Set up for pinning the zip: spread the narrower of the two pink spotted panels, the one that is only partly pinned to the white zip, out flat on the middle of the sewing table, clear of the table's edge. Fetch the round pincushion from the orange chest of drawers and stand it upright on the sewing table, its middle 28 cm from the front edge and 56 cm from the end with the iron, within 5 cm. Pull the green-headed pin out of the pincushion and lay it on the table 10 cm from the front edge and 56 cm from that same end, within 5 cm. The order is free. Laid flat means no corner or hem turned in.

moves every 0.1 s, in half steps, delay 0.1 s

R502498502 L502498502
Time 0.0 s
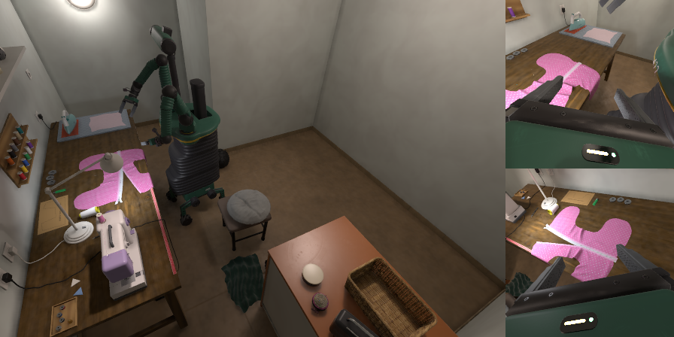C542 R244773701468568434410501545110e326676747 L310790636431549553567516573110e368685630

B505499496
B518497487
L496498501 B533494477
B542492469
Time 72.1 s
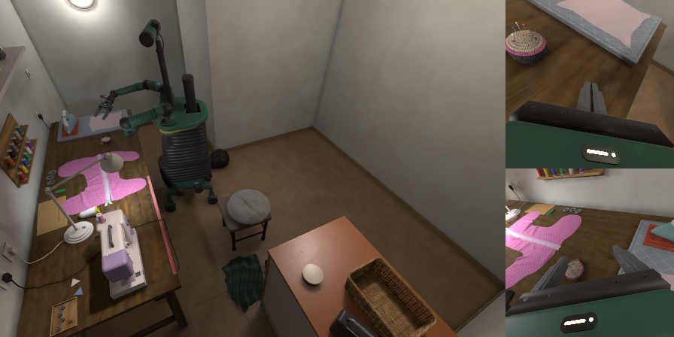C542 R153812750464553423409500542096e247767838 L205855746438564545559500581002e266764656

L505508495
L502502498
hold
hold
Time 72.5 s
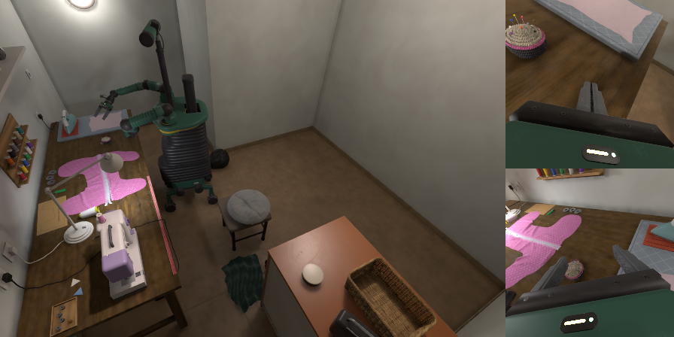C542 R153812750464553423409500542096e247767838 L206858745438564545559500581002e267766655

hold
hold
R504496497
hold
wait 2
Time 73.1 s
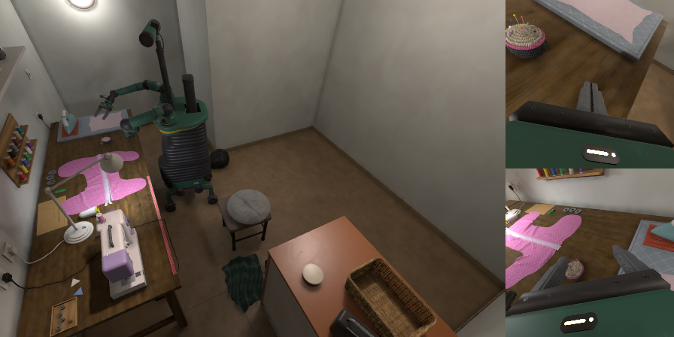C542 R153812750464553423409500542096e247767838 L206858745438564545559500581002e267766655

L502498498500500500516
hold
R504498497
L502496500
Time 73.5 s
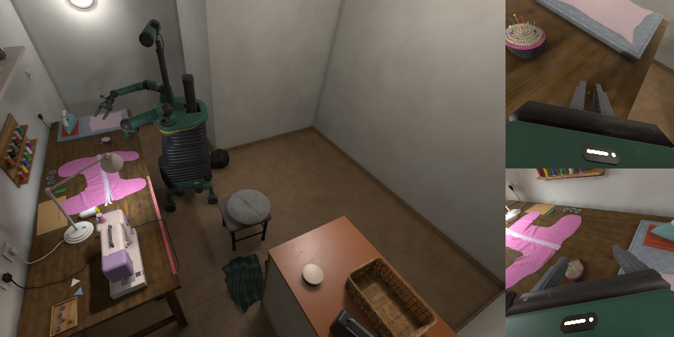C542 R153812750464553423409500542096e247767838 L206858745438564545559500581018e267766655

L502488500
L502474500
L507454495500500500522
L515436490
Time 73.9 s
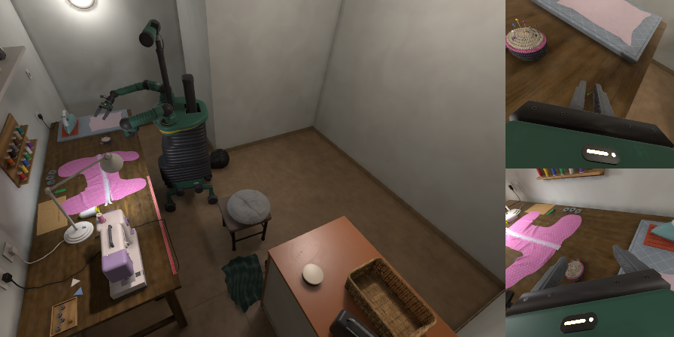C542 R154813750464553423409500542096e248767838 L206855745438564545559500581018e267764655

L520422485
L526416484
L526424482
L520440487
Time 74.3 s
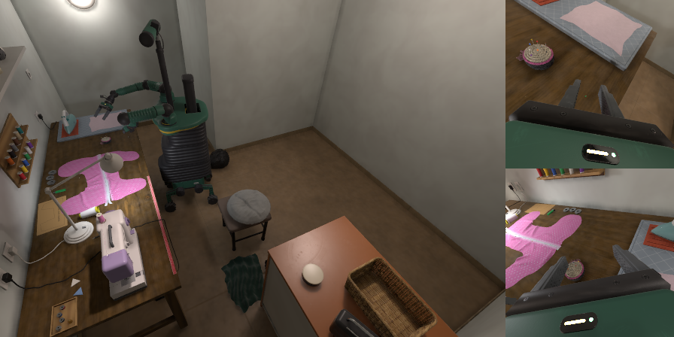C542 R154813750464552423409500542096e248767838 L210841742438565545559500581040e269750651

L513464492
R502496500 L506482497
L502494500
hold
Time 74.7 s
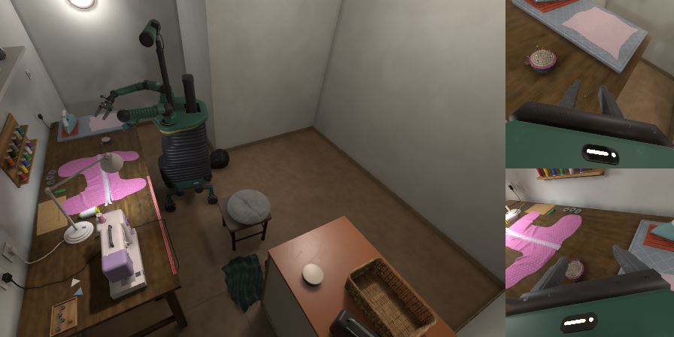C542 R154813750464553423409500542096e248767838 L212833741438565545559500581040e271742649

hold
hold
hold
hold
